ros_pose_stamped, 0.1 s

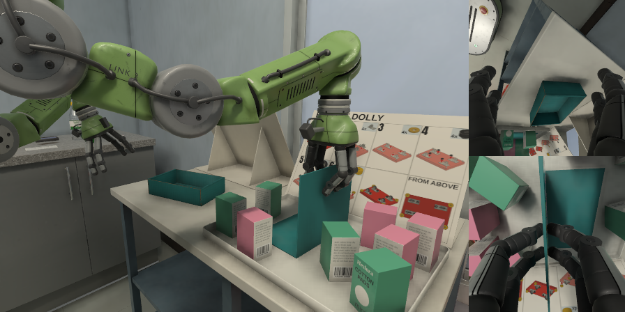R 550 -332 132, 1 0 -100, 7 100 0, 0, tips 18 -8 147, 18 7 147, -18 8 147, -18 -7 147. L 337 300 115, 33 -17 -93, 82 55 19, 126, tips 19 74 147, 18 -74 146, -18 -74 146, -18 74 147. Base. Camera 51 -587 320, 66 72 -23, 73 -68 -1
right_pose: {position: {x: 0.5496, y: -0.3325, z: 0.1318}, orientation: {x: 0.037, y: 0.999, z: 0.002, w: 0.002}}
right_gripper: {position: 0.0000}
right_thumb: {thumb_x: 0.0184, thumb_y: -0.0078, thumb_z: 0.1468}
right_index: {index_x: 0.0184, index_y: 0.0067, index_z: 0.1471}
right_middle: {middle_x: -0.0184, middle_y: 0.0075, middle_z: 0.1466}
right_ring: {ring_x: -0.0184, ring_y: -0.0075, ring_z: 0.1468}
left_pose: {position: {x: 0.3370, y: 0.3000, z: 0.1150}, orientation: {x: 0.477, y: 0.858, z: 0.005, w: 0.190}}
left_gripper: {position: 0.1261}
left_thumb: {thumb_x: 0.0186, thumb_y: 0.0742, thumb_z: 0.1466}
left_index: {index_x: 0.0184, index_y: -0.0743, index_z: 0.1461}
left_middle: {middle_x: -0.0184, middle_y: -0.0743, middle_z: 0.1464}
left_ring: {ring_x: -0.0184, ring_y: 0.0744, ring_z: 0.1469}
base: {forward: 0.0000, left: 0.0000, turn_left: 0.000}

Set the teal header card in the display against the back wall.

right_pose: {position: {x: 0.5497, y: -0.3326, z: 0.1319}, orientation: {x: 0.037, y: 0.999, z: 0.002, w: 0.002}}
right_thumb: {thumb_x: 0.0184, thumb_y: 0.0052, thumb_z: 0.1408}
right_index: {index_x: 0.0184, index_y: -0.0113, index_z: 0.1381}
right_middle: {middle_x: -0.0184, middle_y: -0.0075, middle_z: 0.1386}
right_ring: {ring_x: -0.0184, ring_y: 0.0086, ring_z: 0.1388}
left_pose: {position: {x: 0.3372, y: 0.2998, z: 0.1150}, orientation: {x: 0.477, y: 0.858, z: 0.005, w: 0.190}}
left_gripper: {position: 0.1258}
left_thumb: {thumb_x: 0.0179, thumb_y: 0.0746, thumb_z: 0.1460}
left_index: {index_x: 0.0184, index_y: -0.0748, index_z: 0.1468}
left_middle: {middle_x: -0.0184, middle_y: -0.0744, middle_z: 0.1464}
left_ring: {ring_x: -0.0184, ring_y: 0.0745, ring_z: 0.1468}
